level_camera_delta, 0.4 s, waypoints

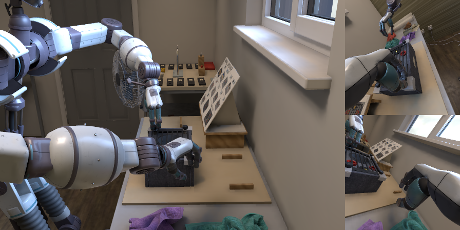R 35 552 925, 32 88 34, 60 -47 65, 36, tips 21 29 153, 34 86 155, 9 86 154. L -98 577 1357, 3 100 -4, -30 4 95, 14, tips 21 -38 153, 34 -73 155, 9 -74 154. Base. Camera 1588, -1 37 93, 100 3 0

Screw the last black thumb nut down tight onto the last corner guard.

R501500500t500499500i500501500m500501501 L501504502500543501486t500490497i499505498m500506498 B500500500
